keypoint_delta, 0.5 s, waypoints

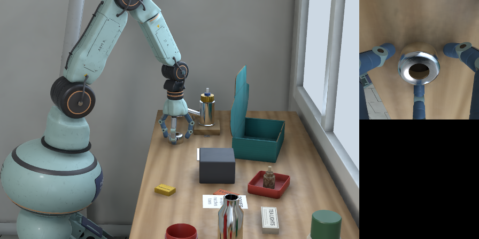R -14 728 1981, 1 100 0, 80 -1 -60, 73, tips 0 -45 146, 39 23 146, -39 22 146. Base. Camera 749, 0 32 95, 100 0 0

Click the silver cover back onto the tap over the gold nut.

R500502500530500478470500522t500536490i460477484m540477483 B500500500
